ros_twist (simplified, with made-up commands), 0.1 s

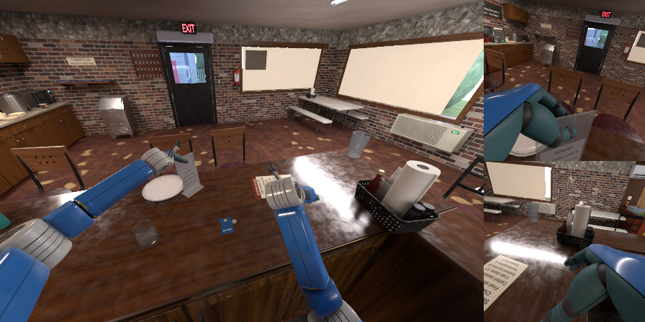R 571 -188 1251, 57 7 -82, 12 -99 0, 96, tips 15 -12 123, 21 106 124, 4 106 125. L 801 273 1271, 60 -48 -64, -63 -78 0, 0, tips 15 -37 124, 21 -52 125, 4 -51 125. Base. Head 0 31. Camera 145 2 1673, 85 0 -52, 0 -100 0

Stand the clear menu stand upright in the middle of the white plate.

right_twist: {linear: {x: 0.000, y: 0.000, z: 0.000}, angular: {x: 0.00, y: 0.00, z: 0.00}}
right_gripper: {position: 0.096}
right_thumb: {thumb_x: 0.000, thumb_y: 0.000, thumb_z: 0.000}
right_index: {index_x: 0.000, index_y: 0.000, index_z: 0.000}
right_middle: {middle_x: 0.000, middle_y: 0.000, middle_z: 0.000}
left_twist: {linear: {x: 0.084, y: 0.198, z: 0.005}, angular: {x: -0.05, y: -0.01, z: 0.52}}
left_gripper: {position: 0.000}
left_thumb: {thumb_x: 0.000, thumb_y: 0.000, thumb_z: 0.000}
left_index: {index_x: 0.000, index_y: 0.000, index_z: 0.000}
left_middle: {middle_x: 0.000, middle_y: 0.000, middle_z: 0.000}
cmd_vel: {linear: {x: 0.000, y: 0.000}, angular: {z: 0.00}}
head: {pan: 0.00, tilt: 0.00}
